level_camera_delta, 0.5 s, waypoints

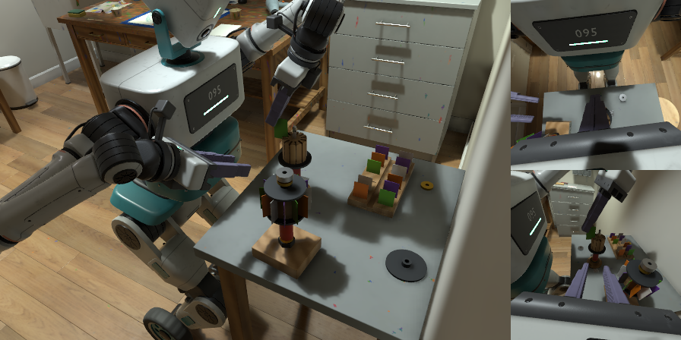R -71 467 620, 60 54 59, 70 0 -71, 36. L 8 451 767, -38 91 19, 46 0 89, 0. Base. Camera 652, -4 61 79, 100 7 0

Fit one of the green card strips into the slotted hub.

R500500500 L503541499500500500500 B500500500
